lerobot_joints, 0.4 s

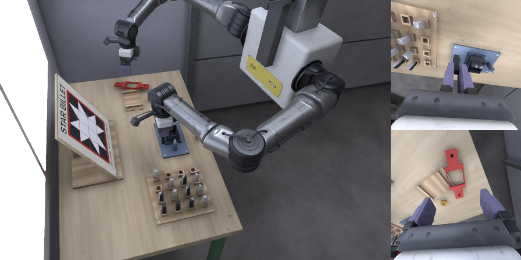R joints 112 72 -125 104 93 -75 67, 465 -452 139, 0 0 -100, -60 -80 0, 94. L joints 84 14 -87 90 85 -92 61, 520 -9 156, 0 1 -100, -25 -97 -1, 12. Torso joints 341. Camera 862 683 1034, -38 -55 -75, -86 51 7
{"right_j1.pos": 112.1, "right_j2.pos": 72.0, "right_j3.pos": -124.9, "right_j4.pos": 104.4, "right_j5.pos": 93.0, "right_j6.pos": -74.9, "right_j7.pos": 67.0, "right_grip.pos": 100, "left_j1.pos": 84.4, "left_j2.pos": 14.4, "left_j3.pos": -87.3, "left_j4.pos": 90.2, "left_j5.pos": 84.5, "left_j6.pos": -91.7, "left_j7.pos": 61.1, "left_grip.pos": 13, "t1.pos": 340.9}

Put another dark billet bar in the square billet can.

{"right_j1.pos": 112.3, "right_j2.pos": 72.0, "right_j3.pos": -124.8, "right_j4.pos": 104.5, "right_j5.pos": 93.2, "right_j6.pos": -75.3, "right_j7.pos": 66.9, "right_grip.pos": 100, "left_j1.pos": 83.9, "left_j2.pos": 4.2, "left_j3.pos": -87.7, "left_j4.pos": 90.3, "left_j5.pos": 84.1, "left_j6.pos": -92.1, "left_j7.pos": 71.5, "left_grip.pos": 10, "t1.pos": 338.2}
